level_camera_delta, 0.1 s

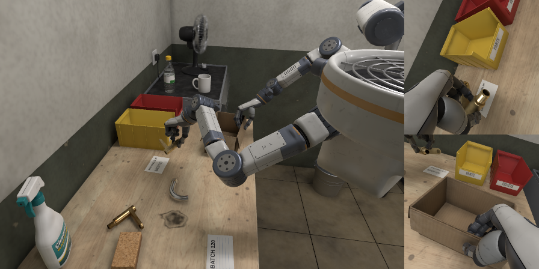R 199 593 1029, -13 92 -37, -96 -2 27, 7, tips 16 37 123, 21 59 125, 4 59 125, -13 58 122, -27 58 109. L -87 561 838, -16 98 -14, 71 2 -71, 7, tips 15 -32 123, 16 -63 124, 6 -45 63, -10 -42 56, -22 -42 51. Camera 1587, 1 53 85, 100 -2 0

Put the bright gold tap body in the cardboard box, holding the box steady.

R492499497500497500493t499514495i500491497m500497499r500498499l501499500 L526485521504517494493t506463481i507537480m500500500r500500500l501501500
